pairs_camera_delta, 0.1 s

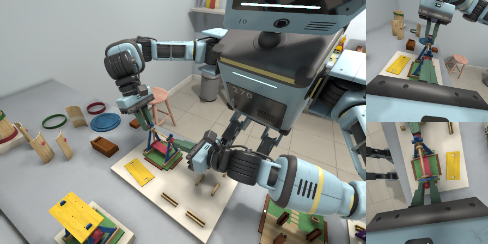R -123 12 604, 29 86 42, -58 51 -63, 15. L -15 67 546, -79 -20 58, 59 -51 63, 0. Base. Camera 1326, 2 -77 -64

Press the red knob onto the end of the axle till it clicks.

R: position x=+1 y=+0 z=+0 grip=-7 | L: position x=+0 y=+0 z=+0 grip=+1 | base forward=+0 left=+0 turn_left=+0.0
